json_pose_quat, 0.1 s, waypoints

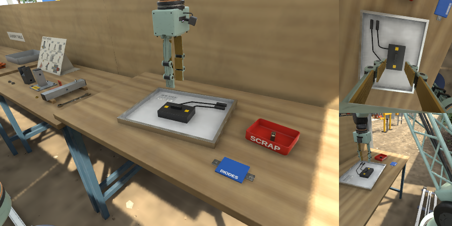R 728 -407 176, 0 0 -100, -99 -15 0, 65. Camera 131 -851 457, 67 54 -51, 60 -80 -7
{"arm": {"position": [0.728, -0.407, 0.176], "rotation": [0.000, 0.757, -0.653, 0.000], "gripper": 0.065}}

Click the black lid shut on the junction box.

{"done": true}
